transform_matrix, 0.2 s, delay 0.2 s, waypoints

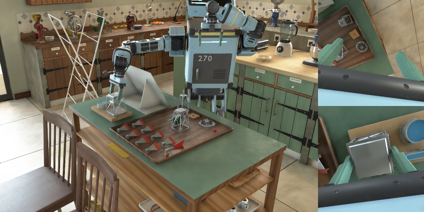R 459 -633 1012, 17 -20 -97, -76 -65 1, 76. L 361 -64 1306, 0 0 -100, 0 100 0, 110. Base. Camera 2186 -344 1692, -92 -1 -40, -1 100 -1
right matrix: 0.627 -0.761 0.166 0.459 -0.733 -0.649 -0.203 -0.633 0.262 0.005 -0.965 1.012; gripper: 0.076
left matrix: -1.000 -0.001 0.000 0.361 -0.001 1.000 0.000 -0.064 0.000 0.000 -1.000 1.306; gripper: 0.110
base: 0.000 0.000 0.000

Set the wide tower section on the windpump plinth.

right matrix: 0.628 -0.761 0.164 0.458 -0.731 -0.648 -0.211 -0.632 0.267 0.013 -0.964 1.012; gripper: 0.091
left matrix: -1.000 -0.001 0.001 0.361 -0.001 1.000 -0.001 -0.065 -0.001 -0.001 -1.000 1.306
